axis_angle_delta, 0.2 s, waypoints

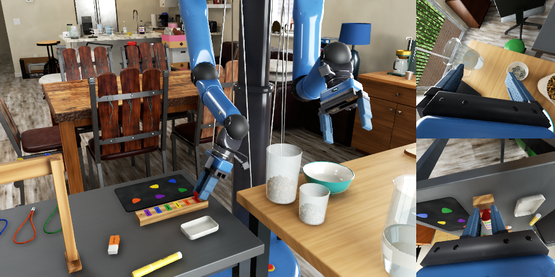R 554 -23 42, 38 -38 -85, 71 71 0, 24. L 566 355 278, 68 18 -71, -37 -75 -55, 94. Camera 1447 283 572, -89 -28 -35, -30 95 -1

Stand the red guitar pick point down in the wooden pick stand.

right position: 0.1 0.0 -0.2; rotation: 0.70 0.71 0.00 4.0; gripper: 2.4
left position: 0.0 0.0 0.0
